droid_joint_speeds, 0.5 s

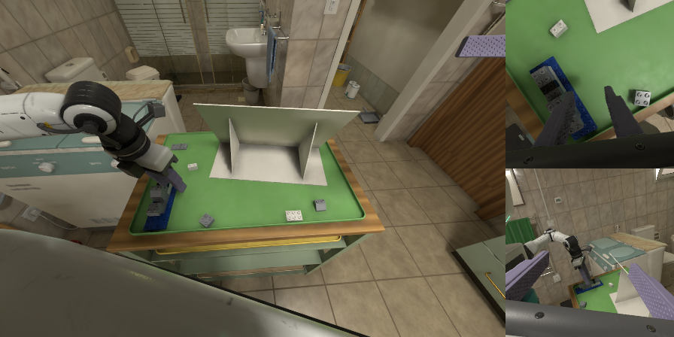R joints 56 51 -11 88 -40 88 -24, 436 -206 448, -3 100 -7, 94 1 -34, 128. L joints 115 80 -115 136 -95 81 52, 346 307 105, 16 -1 -99, -7 -100 0, 48. Torso joints 393. Base. Head 15 50. Camera 144 20 497, 62 17 -77, 26 -97 0

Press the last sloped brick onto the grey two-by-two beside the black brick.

[0.01, 0.00, 0.00, 0.00, 0.00, 0.00, 0.00, 0.00, -0.10, -0.42, 0.06, -0.10, 0.13, -0.17, -0.41, 0.63, -0.001, 0.000, 0.000, 0.000, 0.00, 0.00]
